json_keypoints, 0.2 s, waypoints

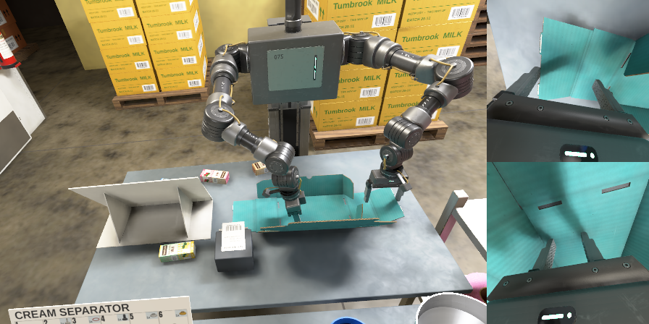R 551 -36 796, 0 20 -98, -100 0 0, 49. L 513 273 832, 0 -2 -100, 0 -100 2, 101. Base. Camera 1298 -145 1685, -77 -7 -63, -1 100 -9
{"right": {"points": [550.4, -60.6, 914.0, 585.4, -36.1, 796.6, 516.1, -36.0, 796.4]}, "left": {"points": [513.2, 275.6, 952.0, 513.1, 212.2, 833.4, 513.4, 333.6, 830.7]}, "base": [0.0, 0.0, 0.000]}

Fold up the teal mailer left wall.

{"right": {"points": [549.0, -60.3, 903.7, 584.0, -35.2, 786.3, 514.2, -35.0, 786.3]}, "left": {"points": [514.8, 258.9, 968.8, 514.3, 195.1, 850.9, 515.0, 314.6, 846.8]}}
